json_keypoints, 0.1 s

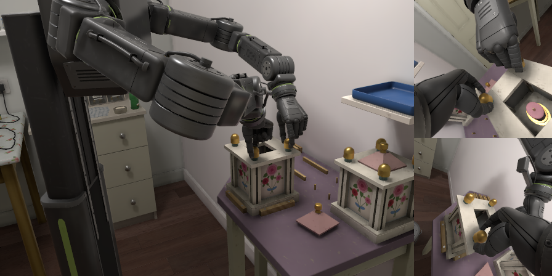R 394 -40 177, 0 1 -100, 33 94 1, 16, tips 11 19 104, 13 60 105, 6 36 60, -8 34 54, -18 33 48. L 485 6 177, 0 -1 -100, -28 96 -1, 13, tips 14 -22 104, 12 -60 105, 5 -36 59, -8 -33 52, -18 -33 47. Base. Camera 352 -877 555, -8 92 -37, 100 6 -6
{"right": {"points": [393.5, -40.8, 297.2, 387.6, -57.2, 177.1, 399.6, -23.0, 177.3], "thumb": [10.5, 19.3, 104.0], "index": [12.9, 59.9, 105.0], "middle": [5.6, 36.3, 60.0], "ring": [-7.8, 33.8, 53.7], "little": [-18.0, 33.3, 48.3]}, "left": {"points": [485.1, 7.8, 297.3, 480.6, 22.2, 177.1, 490.0, -9.7, 177.5], "thumb": [14.5, -22.1, 103.6], "index": [12.4, -59.7, 105.0], "middle": [5.3, -36.4, 58.6], "ring": [-8.2, -33.4, 52.1], "little": [-17.8, -33.0, 47.2]}, "base": [0.0, 0.0, 0.000]}

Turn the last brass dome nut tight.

{"right": {"points": [394.6, -41.0, 298.2, 395.0, -59.2, 178.1, 393.7, -21.1, 178.4], "thumb": [11.4, 18.1, 104.2], "index": [12.9, 60.6, 105.0], "middle": [5.6, 36.3, 61.9], "ring": [-7.8, 33.9, 54.7], "little": [-18.0, 33.3, 49.2]}, "left": {"points": [484.2, 7.0, 297.3, 475.0, 18.0, 177.1, 494.4, -6.4, 177.4], "thumb": [14.9, -24.8, 103.4], "index": [12.4, -58.5, 104.9], "middle": [5.2, -36.4, 57.9], "ring": [-8.2, -33.5, 52.0], "little": [-17.4, -33.0, 47.3]}, "base": [0.0, 0.1, 0.000]}
